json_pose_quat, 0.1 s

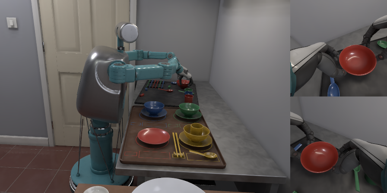R 641 183 64, 7 38 -92, 96 -27 -4, 43, tips 12 18 124, 20 77 126, 4 76 125. L 658 296 65, -7 -38 -92, -100 7 5, 44, tips 13 -18 124, 20 -77 125, 4 -76 125. Base. Camera 86 -1442 553, 14 93 -34, 99 -14 3
{"right": {"position": [0.641, 0.183, 0.064], "rotation": [0.135, -0.783, -0.590, -0.145], "gripper": 0.043, "thumb": [0.012, 0.018, 0.124], "index": [0.020, 0.077, 0.126], "middle": [0.004, 0.076, 0.125]}, "left": {"position": [0.658, 0.296, 0.065], "rotation": [0.159, 0.672, -0.714, 0.117], "gripper": 0.044, "thumb": [0.013, -0.018, 0.124], "index": [0.020, -0.077, 0.125], "middle": [0.004, -0.076, 0.125]}, "base": [0.000, 0.000, 0.000]}

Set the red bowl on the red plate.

{"right": {"position": [0.639, 0.185, 0.076], "rotation": [0.137, -0.781, -0.591, -0.146], "gripper": 0.042, "thumb": [0.015, 0.019, 0.124], "index": [0.021, 0.076, 0.126]}, "left": {"position": [0.658, 0.293, 0.076], "rotation": [0.160, 0.669, -0.716, 0.118], "gripper": 0.043, "thumb": [0.015, -0.019, 0.124], "index": [0.021, -0.076, 0.125]}}
